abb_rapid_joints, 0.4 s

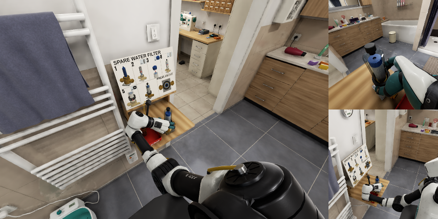R joints 29 -4 59 -57 -104 162, 487 -368 70, 35 -62 -70, -87 -49 0, 55, tips 15 12 124, 24 82 125, 6 82 125, -10 43 56, -22 42 51. Torso joints 378. Base. Head -35 43. Camera 71 -50 684, 59 -42 -69, -57 -82 1
MoveAbsJ [29.4,-3.7,58.9,-57.1,-103.9,162.5], vmax, fine, tool0;
g_MoveTo 55.3;
Set_thumb [14.9,11.5,124.4];
Set_index [23.8,81.9,125.3];
Set_middle [6.1,81.9,125.4];
Set_ring [-10.1,42.7,55.8];
Set_little [-22.0,42.1,50.9];
Set_torso [377.8];
Set_base [0.0,0.0,0.0];
Set_head [-34.5,42.7];

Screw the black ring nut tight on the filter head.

MoveAbsJ [30.7,-3.5,57.1,-56.1,-105.1,163.8], vmax, fine, tool0;
g_MoveTo 70.4;
Set_thumb [15.3,4.5,124.5];
Set_index [23.7,89.7,125.2];
Set_middle [6.1,89.7,125.4];
Set_ring [-10.1,40.2,60.3];
Set_little [-21.5,41.1,54.9];
Set_base [0.1,-0.1,0.0];
